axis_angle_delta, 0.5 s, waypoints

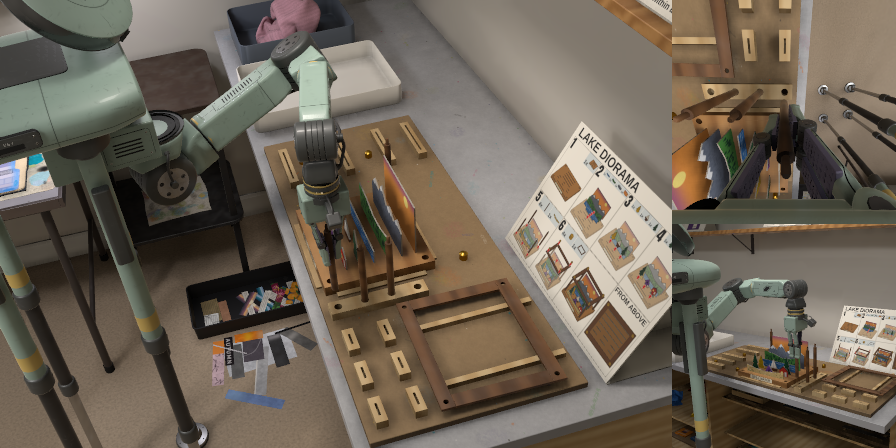R 458 -322 169, 0 0 -100, -99 14 0, 11. Base. Camera 117 -1370 1126, 25 73 -63, 92 -39 -9

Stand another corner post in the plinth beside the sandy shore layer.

position: 2.4 15.1 2.3; rotation: 0.82 0.57 -0.08 0.4; gripper: 0.0
base: 0.0 0.0 0.0
